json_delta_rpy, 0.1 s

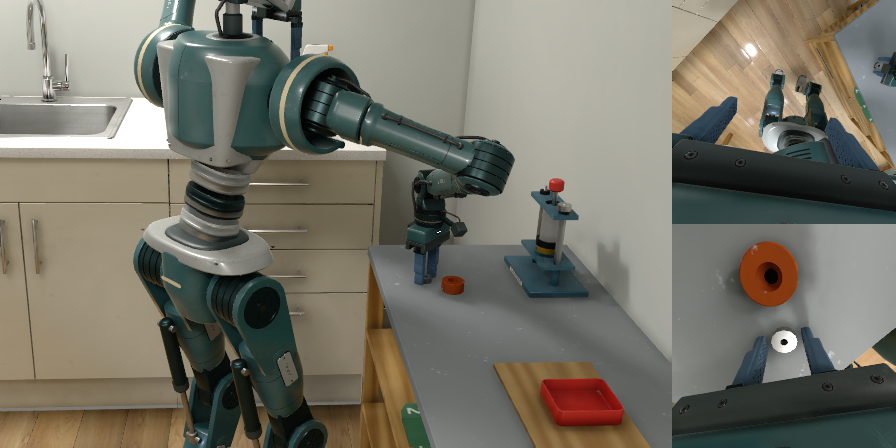R 349 -264 834, 0 -1 -100, -99 -15 0, 42. L 259 126 1270, 0 0 -100, 0 -100 0, 110. Base. Camera -1093 -1340 1626, 68 64 -36, 69 -72 4

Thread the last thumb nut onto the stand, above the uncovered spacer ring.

{"right": {"grip": 0.02}}
